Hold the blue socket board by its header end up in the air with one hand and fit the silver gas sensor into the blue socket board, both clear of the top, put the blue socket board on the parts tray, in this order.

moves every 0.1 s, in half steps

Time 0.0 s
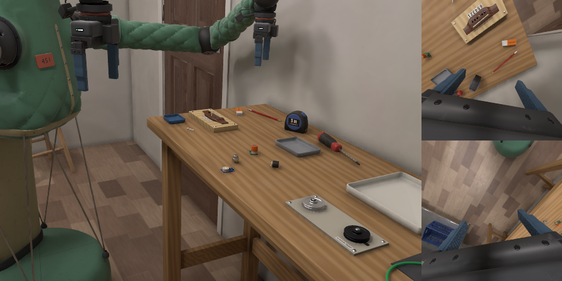C520 R441555479500600500531500595110e321477442 L542568624500600500531500595110e494565728

R499496502 L499498502
hold
R498496501
R495498497
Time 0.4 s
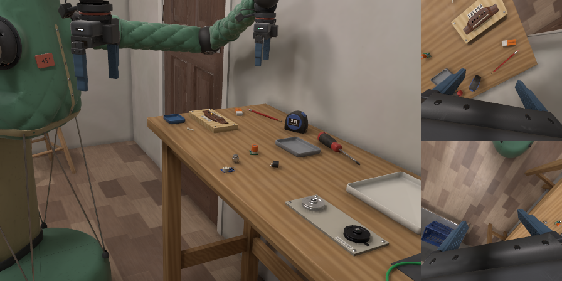C520 R441555479500600500531500595110e321477442 L542568624500600500531500595110e494565728

R495498495499500498500
R492496492
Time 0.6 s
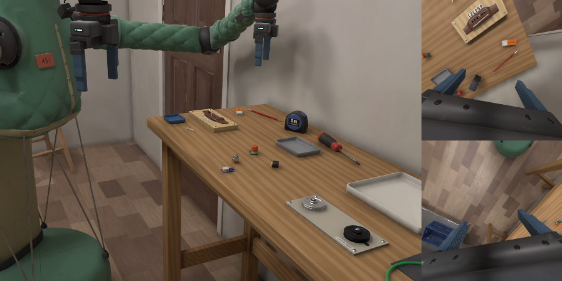C520 R441555478500600500531500595110e320478442 L542568624500600500531500595110e494565728

R491496490501502496500e500500500
R490496486e496502499
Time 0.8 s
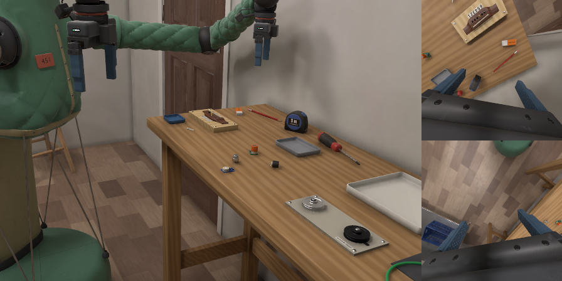C520 R440555477501600501531499595110e319479441 L542568624500600500531500595110e494565728

R490496484501502496500e493504498
R489498482501502496500e493510496
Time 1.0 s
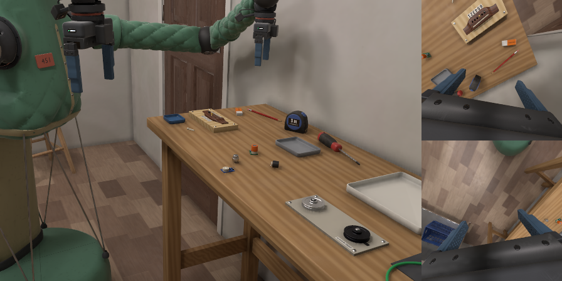C520 R439555475503600501532498595110e316480441 L542568624500600500531500595110e494565728

R489498480500502494500e489510497
R486498479500502494500e486512495
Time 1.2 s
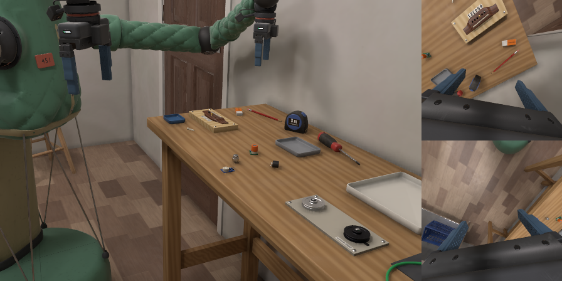C520 R438555473505600501533497594110e313482440 L542568624500600500531500595110e494565728

R484498479500502494500e484514494
R484500477500502494500e484518494
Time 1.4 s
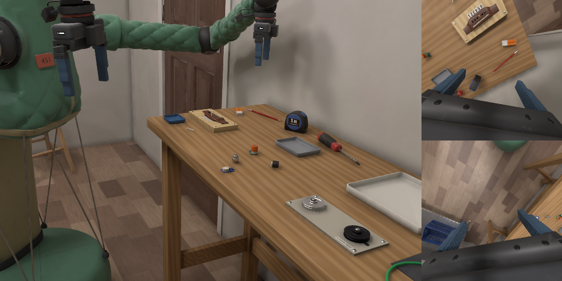C520 R437555470508600502533496594110e310484439 L542568624500600500531500595110e494565728

R484502477500502494500e482520494
R485502475502502491500e480524493
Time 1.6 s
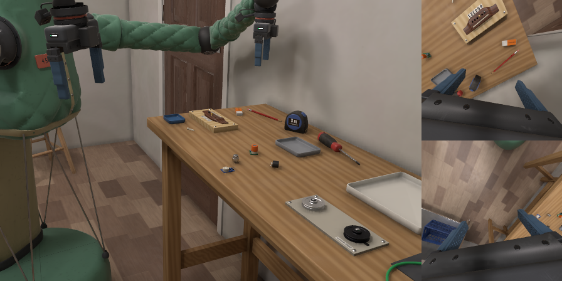C520 R435556467510599502534495594110e306487439 L542568624500600500531500595110e494565728

R486504477502500491500e479526491
R484506477502500491500e481528491
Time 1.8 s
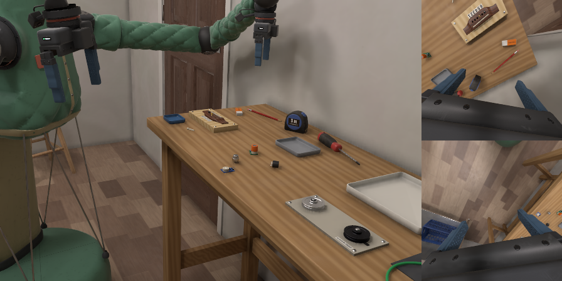C520 R434557465513599503534492594110e302491438 L542568624500600500531500595110e494565728

R486508477502500491500e481530491
R486508479502500491500e483534490
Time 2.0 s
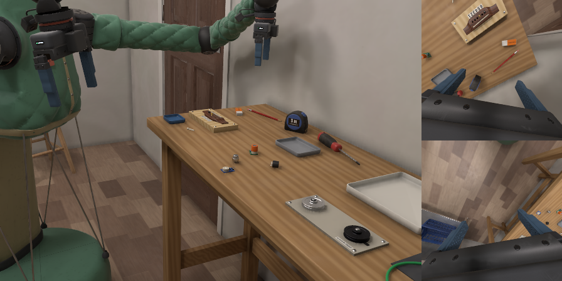C520 R432558462517599504533490594110e299495437 L542568624500600500531500595110e494565728

R489510480502500491500e480538489
R489512482502500491500e485538489
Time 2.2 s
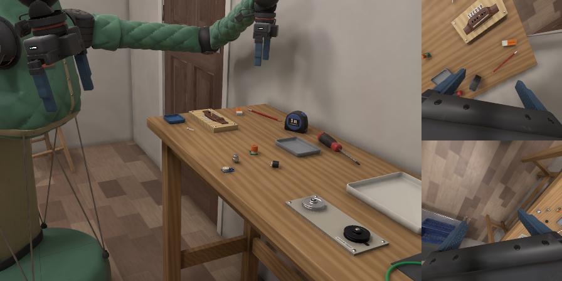C520 R431559460520598505533488594110e295500436 L542568624500600500531500595110e494565728

R492514484504498491500
R495516487503498489500
